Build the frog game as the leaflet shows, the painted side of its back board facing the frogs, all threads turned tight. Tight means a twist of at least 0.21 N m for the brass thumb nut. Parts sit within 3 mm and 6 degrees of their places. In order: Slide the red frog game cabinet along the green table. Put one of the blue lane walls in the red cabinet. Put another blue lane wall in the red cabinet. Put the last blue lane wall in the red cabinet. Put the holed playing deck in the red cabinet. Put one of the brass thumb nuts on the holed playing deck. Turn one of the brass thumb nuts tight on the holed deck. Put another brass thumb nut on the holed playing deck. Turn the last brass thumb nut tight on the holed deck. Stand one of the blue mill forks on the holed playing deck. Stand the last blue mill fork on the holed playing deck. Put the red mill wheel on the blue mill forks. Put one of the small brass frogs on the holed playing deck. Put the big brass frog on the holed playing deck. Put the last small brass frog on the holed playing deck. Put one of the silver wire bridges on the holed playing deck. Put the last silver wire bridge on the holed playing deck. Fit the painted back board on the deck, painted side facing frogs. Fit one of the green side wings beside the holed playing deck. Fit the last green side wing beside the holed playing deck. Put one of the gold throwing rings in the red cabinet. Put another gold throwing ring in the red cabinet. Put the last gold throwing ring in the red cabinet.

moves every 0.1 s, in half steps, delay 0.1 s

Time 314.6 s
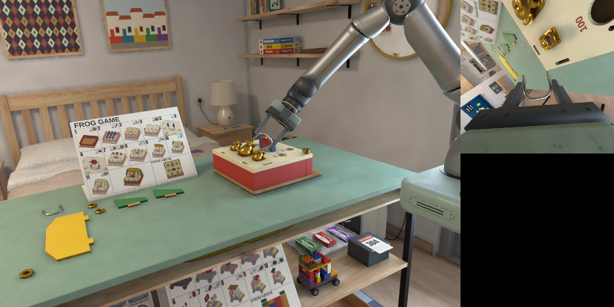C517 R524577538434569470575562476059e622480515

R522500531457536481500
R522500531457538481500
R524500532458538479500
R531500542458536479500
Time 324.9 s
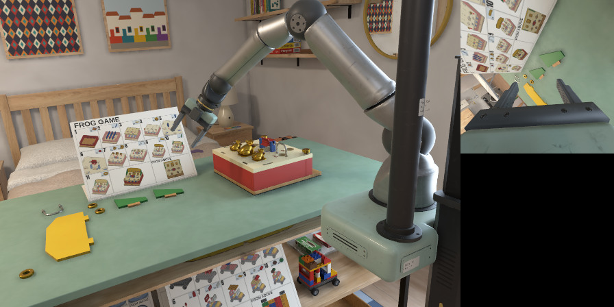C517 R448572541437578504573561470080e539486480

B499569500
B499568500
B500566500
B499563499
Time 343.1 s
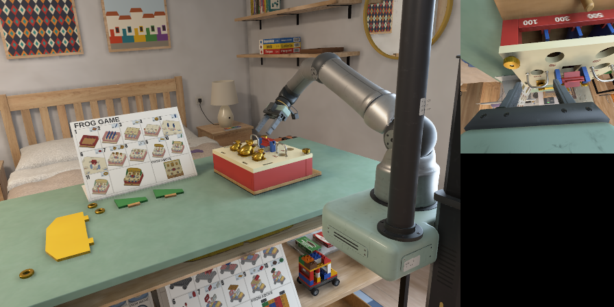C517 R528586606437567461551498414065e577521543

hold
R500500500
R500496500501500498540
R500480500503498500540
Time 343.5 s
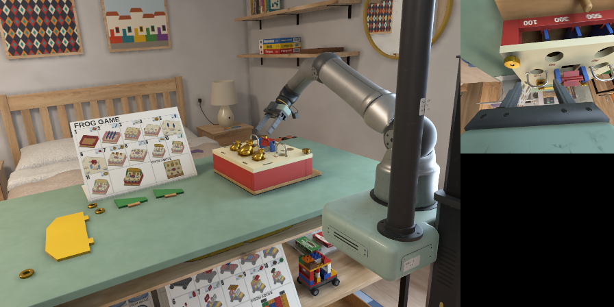C517 R528586606437568461551498414086e577521543

R498462499507494500524
R493442492514488498500
R481432479520484497500
R459452450522480497500
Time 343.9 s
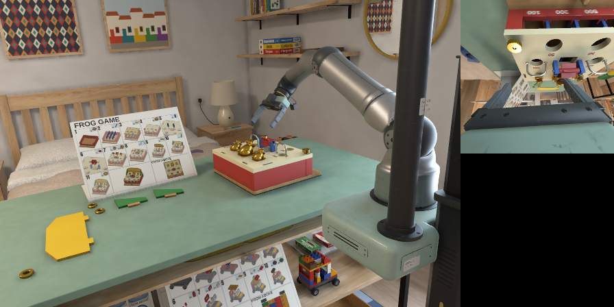C517 R526574604441572463558506419110e576513538

R437482427524476495500e450436433
R427498417524474495500e446442428
R427502417524474495500
R429502418524474495500
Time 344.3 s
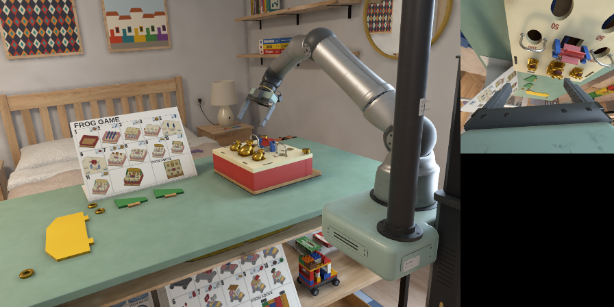C517 R511572587451580467573517433110e566500523

R429502418524474495500
R434500424522476497500
R441500432521480495500
R451502445515484496500
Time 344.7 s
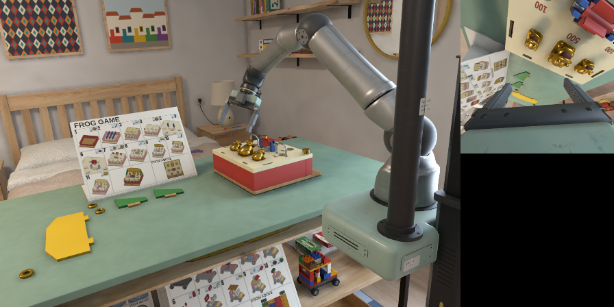C517 R496572570459587473584524451110e559492510

R460502456512486497500
R472500470508490499500
R483500480506494499500
R491500491
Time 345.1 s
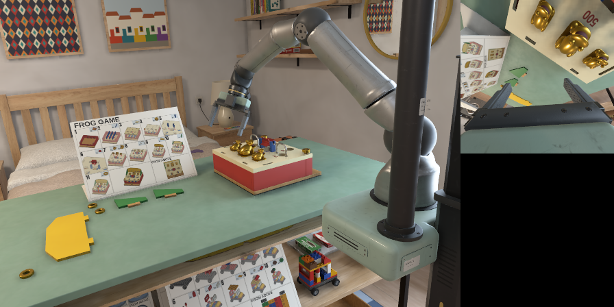C517 R490573563462590476588526460110e557490504

hold
hold
hold
B500502500
B499510500
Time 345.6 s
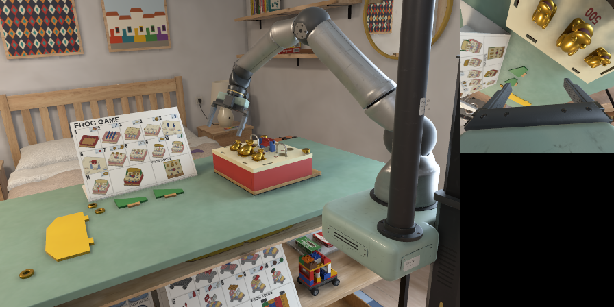C517 R489573562462590476588526460110e556490504

B499521500
B500532500
B499541500
B499548500
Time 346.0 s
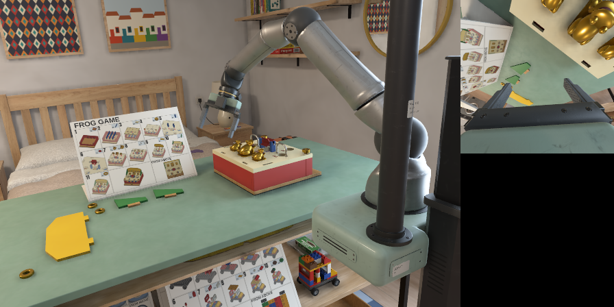C517 R478573556462590476588526460110e545490498

B499555500
B499560500
B499564500
B498565500
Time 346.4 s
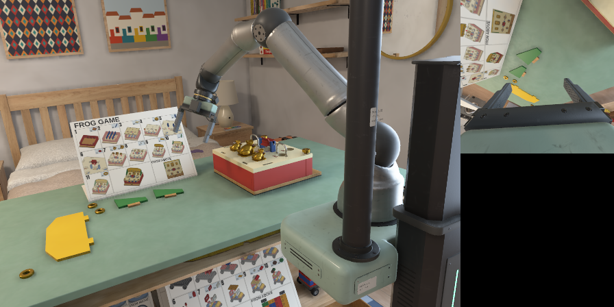C517 R454573544462590476588526460110e522490486

B499565500
B499563500
B498559500
B499553500
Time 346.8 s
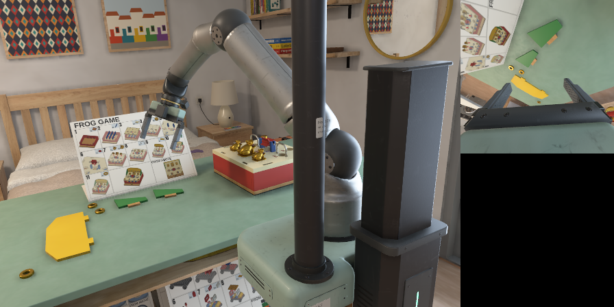C517 R429573531463590476588526460110e497490472

B500546500
B499537500
B499528500
B500518500
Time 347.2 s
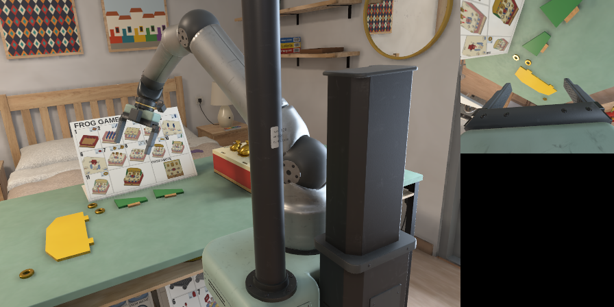C517 R414572523463590477588526460110e481490464

hold
hold
hold
hold
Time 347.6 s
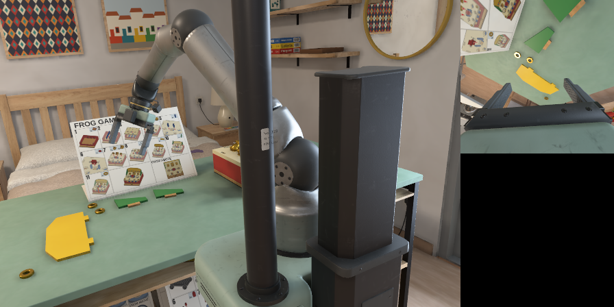C517 R413573523462590476588526460110e480490464

hold
hold
R486500485504494498500
R470500466507488498500
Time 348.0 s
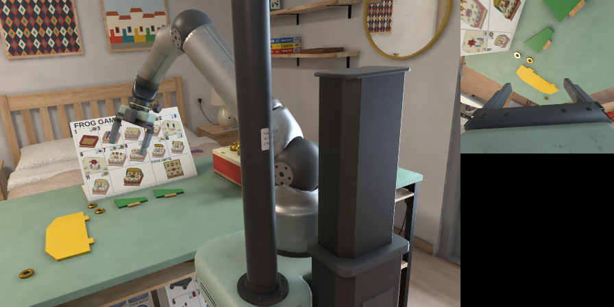C517 R411573521463590477589526462110e479490463

R453500446509482494500
R441502432513476492500
R429502421517472490500
R424502415517470490500
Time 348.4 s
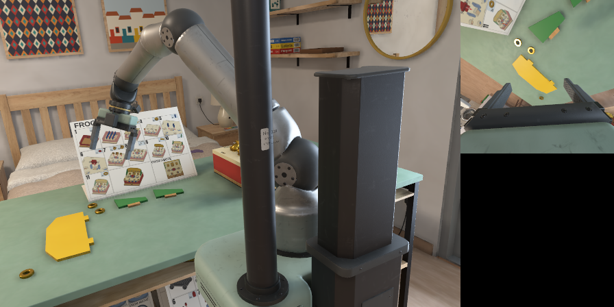C517 R398573507472594480595524481110e473490455

R421502412517468490500
R423504412517468490500
R425512413520468490500
R429530421520466490500
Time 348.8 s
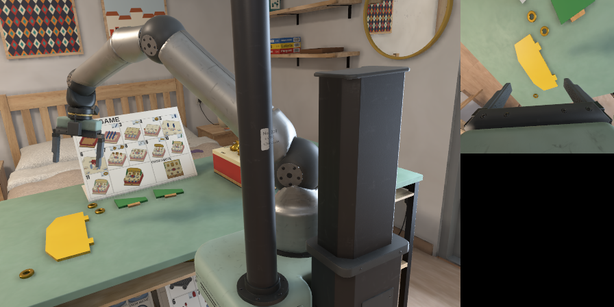C517 R381574487484598488598517508110e463495445

R448566442515466489500
R469598465513470489500e449556478
R488608486510474490500
R498600496509478491500
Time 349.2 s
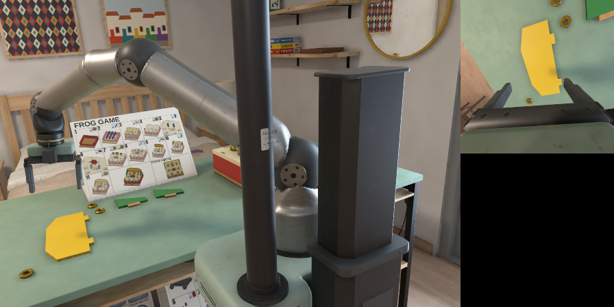C517 R373593478495600496595506532110e452507440

R502584504508484493500
R502568501504488495500
R500546500502492497500
R502528501504494498500
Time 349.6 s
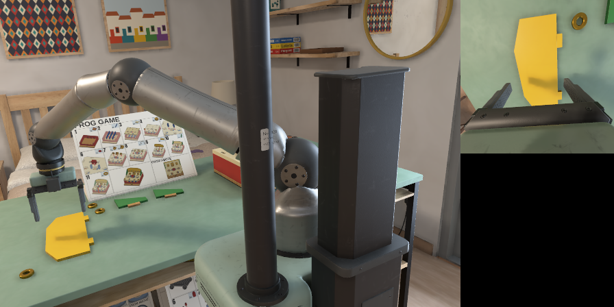C517 R373608479500600499591501542110e448515441

R500514500
R500506500
hold
hold
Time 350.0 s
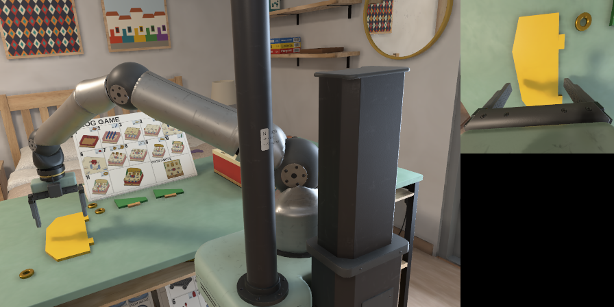C517 R373610479500600500590500543110e447516440

R500500500
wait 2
R498518499503500492500
R498536499506500485500
R497542498505498486500
R498536499
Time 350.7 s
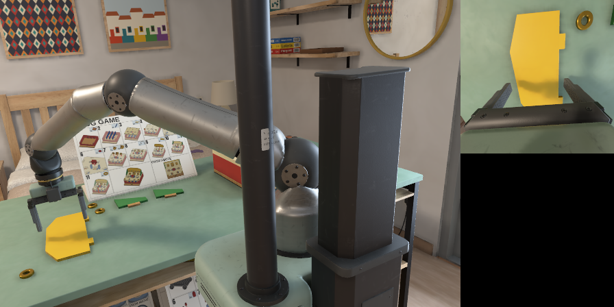C517 R373616478507600503590492543110e443523440

R502528501501500498500
R503522502
R505512504
R508504503500500503500
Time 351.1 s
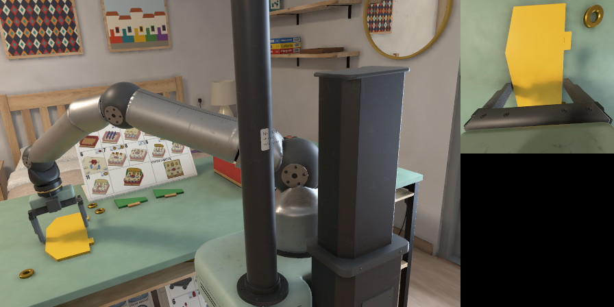C517 R373621479509600504590491543110e442526440

R506502502497500508500
R502504501495500511500
R499506502496500509500
R500504500497500508500
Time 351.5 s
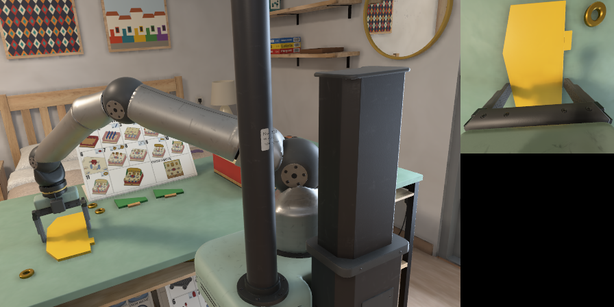C517 R374622479503600501590497543110e444522441

hold
R500500500499500502500
hold
R500500500500500500485
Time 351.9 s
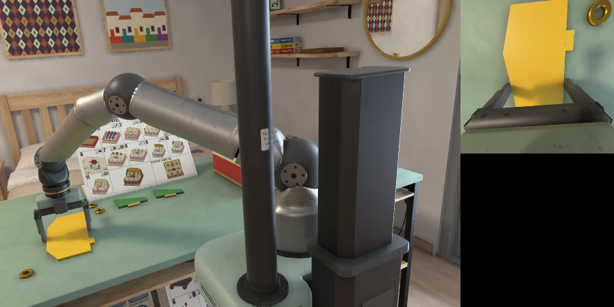C517 R374623479500600500590500543110e445521442

hold
hold
hold
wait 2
R501478498500498500500
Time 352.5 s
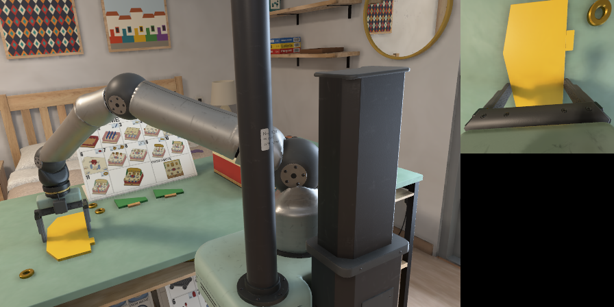C517 R374623479500600500590500543107e445521442

R506460492500494500500
R522466469500474500500
R539484447500454500500
R549494437500446500500
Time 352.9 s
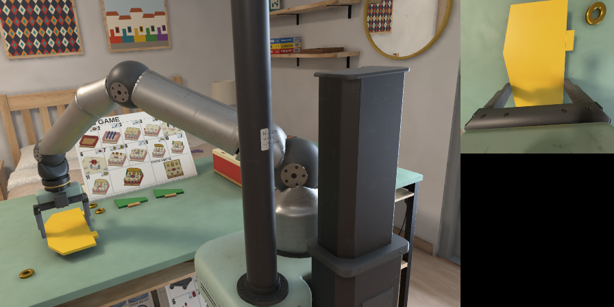C517 R379617473500600500580500560107e449511439

R550496432498442499500
R551498431498442499500e529452474
R551498431500442500500
R551498431501442498500
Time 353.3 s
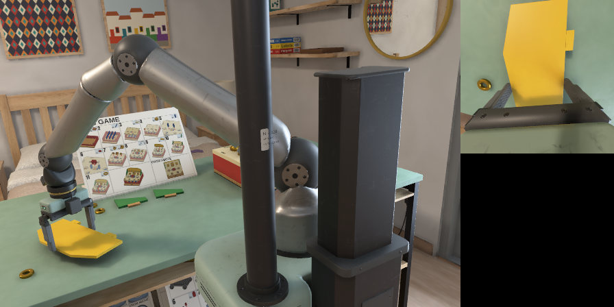C517 R390616457499600500546501589107e456500433

R552500432500440497500
R552500432498440499500
R551498431500442500500
R551498431500442500500
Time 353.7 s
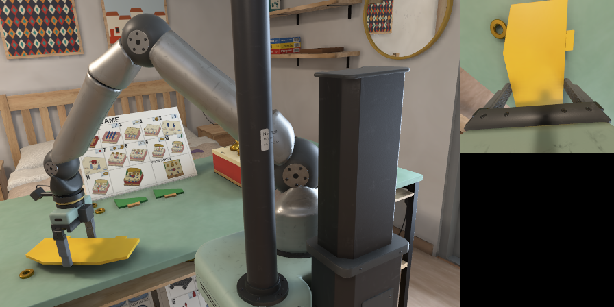C517 R401616442500600500501500600107e463492430

R550498432500442500500
R546498440500448500500
R539502447500456500500
R527516463498470499500
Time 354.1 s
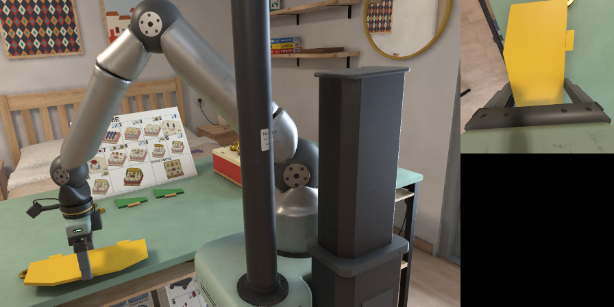C517 R411616428499600500461500592107e468487427

R514528481500484497500
R506528492500492500500
R502520497
R502510501
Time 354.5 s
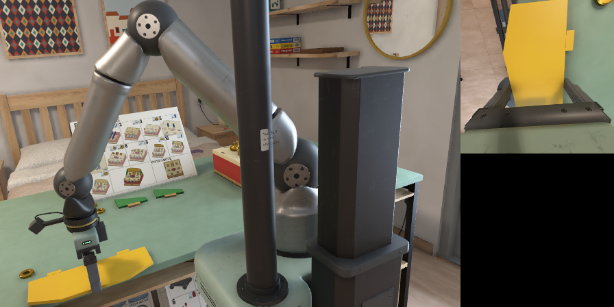C517 R413622425500600500453500588107e465489427

hold
hold
R500500500500500500510
hold
R500496500
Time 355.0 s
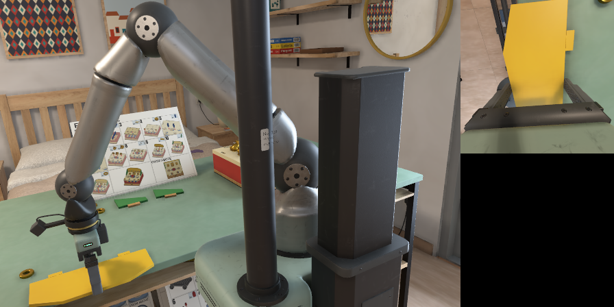C517 R413622425500600500453500589110e465489427

R500478500
R500464500
R500474500e514486508
R500492500e505498521
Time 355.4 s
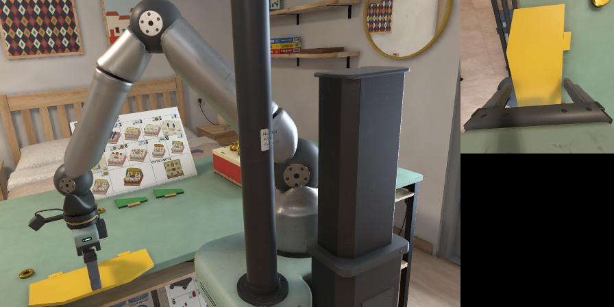C517 R413617425500600500453500589110e468486428

Re500504530
R500500500503500500460e500504530
R504492491517500507460e509488477
R511484478533500516460e524474413
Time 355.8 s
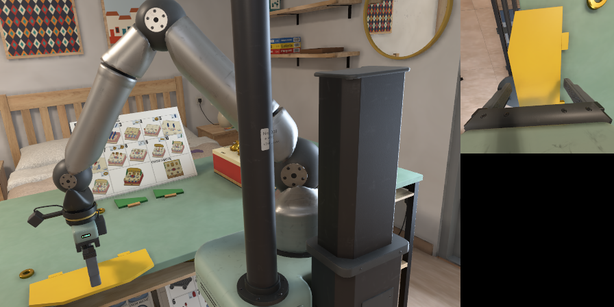C517 R414617426499600502454498589081e469486430

R516482467542500523471e530476381
R518488469547500524500e526488376
R518490466548500525500e520500381
R515490466547500527500e517512389
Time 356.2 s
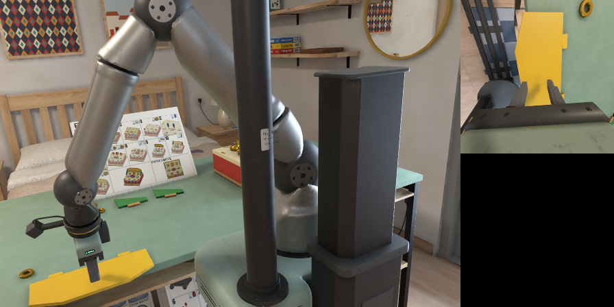C517 R417614419483593534457462582040e474483404

R513490472542500523500e514518406
R512490477534500518500
R507492483525500513500
R505496489516500509500
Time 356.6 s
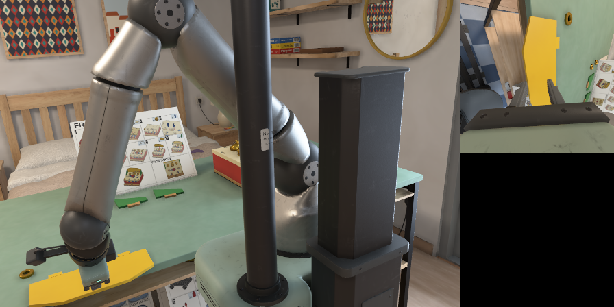C517 R420612413470576558465435567040e477487388

R505498494509500504500
hold
R500500500502500501500
hold
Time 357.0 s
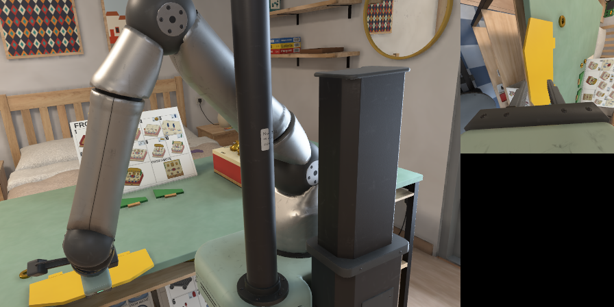C517 R420611412467571562467430563040e477488385

hold
hold
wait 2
Re490498517
Re484496533
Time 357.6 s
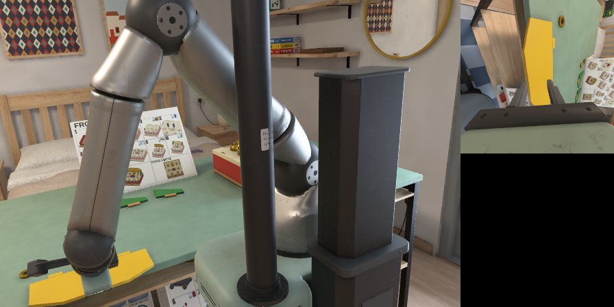C517 R420611412467571563467429563040e476488386

Re481498536
Re482500534
R500502500502500501500e483502527
R500506500509500504500e483514500
